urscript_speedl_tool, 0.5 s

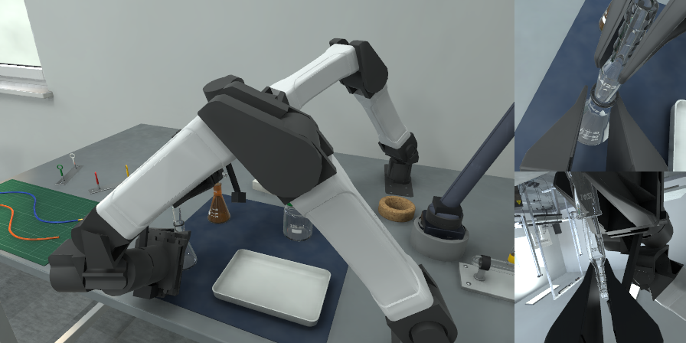R -143 305 523, -64 32 -69, 73 0 -68, 9. L -142 376 525, 19 54 82, 97 2 -23, 24. Camera 441, 0 43 90, 100 0 0

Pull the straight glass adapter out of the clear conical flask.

speedl(in_tool([-0.069, -0.001, -0.019, 0.01, -0.12, -0.04]), a=5) # right
rq_move(238) # right
speedl(in_tool([0.000, 0.000, 0.000, 0.00, 0.00, 0.00]), a=5) # left
rq_move(184) # left
